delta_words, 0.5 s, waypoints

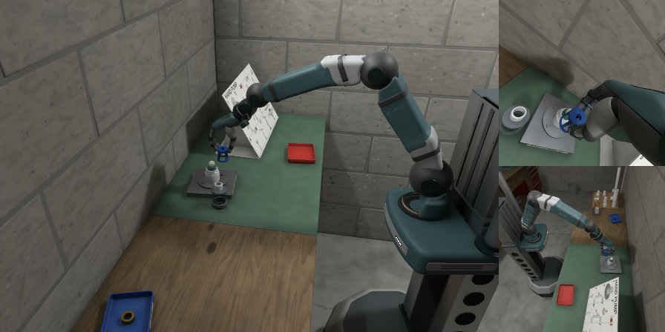R -92 641 1173, -4 100 2, -92 -4 39, 33, tips 15 23 124, 21 71 125, 4 70 125. Base. Camera 1572, 0 52 85, 100 0 0

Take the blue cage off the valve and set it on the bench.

R right 69 down 62 near 37 ccw 1 close 15t502522494i500485496m501492498 B500500500
